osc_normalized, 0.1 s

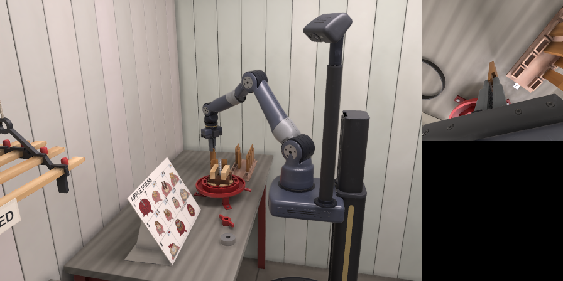R 523 -271 173, 0 0 -100, -62 -79 1, 5. Base. Camera 19 1513 817, 26 -92 -31, -96 -26 -3

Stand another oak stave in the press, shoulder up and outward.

[0.092, 0.081, 0.025, 0.004, -0.003, 0.229, 1.00, 0.000, 0.000, 0.000]
